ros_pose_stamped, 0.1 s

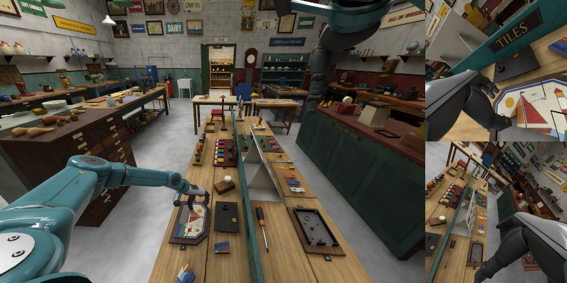R 484 46 589, 0 0 -100, 100 0 0, 96, tips 15 -12 123, 21 106 124, 4 106 125. L 491 379 44, 1 -1 -100, -85 52 -2, 58, tips 14 -8 124, 21 -82 125, 4 -79 126. Base. Camera 108 50 663, 74 48 -47, 55 -84 0
right_pose: {position: {x: 0.4836, y: 0.0458, z: 0.5886}, orientation: {x: -0.707, y: -0.707, z: 0.000, w: 0.000}}
right_gripper: {position: 0.0960}
right_thumb: {thumb_x: 0.0150, thumb_y: -0.0120, thumb_z: 0.1231}
right_index: {index_x: 0.0212, index_y: 0.1056, index_z: 0.1243}
right_middle: {middle_x: 0.0040, middle_y: 0.1063, middle_z: 0.1253}
left_pose: {position: {x: 0.4912, y: 0.3791, z: 0.0441}, orientation: {x: -0.490, y: 0.872, z: -0.008, w: 0.004}}
left_gripper: {position: 0.0576}
left_thumb: {thumb_x: 0.0142, thumb_y: -0.0079, thumb_z: 0.1244}
left_index: {index_x: 0.0210, index_y: -0.0820, index_z: 0.1253}
left_middle: {middle_x: 0.0037, middle_y: -0.0788, middle_z: 0.1256}
base: {forward: 0.0000, left: 0.0000, turn_left: 0.000}

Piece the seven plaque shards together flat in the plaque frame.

right_pose: {position: {x: 0.4837, y: 0.0458, z: 0.5886}, orientation: {x: -0.707, y: -0.707, z: 0.000, w: 0.000}}
left_pose: {position: {x: 0.4909, y: 0.3792, z: 0.0501}, orientation: {x: -0.490, y: 0.872, z: -0.003, w: 0.001}}
left_gripper: {position: 0.0577}
left_thumb: {thumb_x: 0.0152, thumb_y: -0.0099, thumb_z: 0.1244}
left_index: {index_x: 0.0210, index_y: -0.0826, index_z: 0.1253}
left_middle: {middle_x: 0.0037, middle_y: -0.0832, middle_z: 0.1256}
base: {forward: 0.0000, left: -0.0001, turn_left: 0.000}
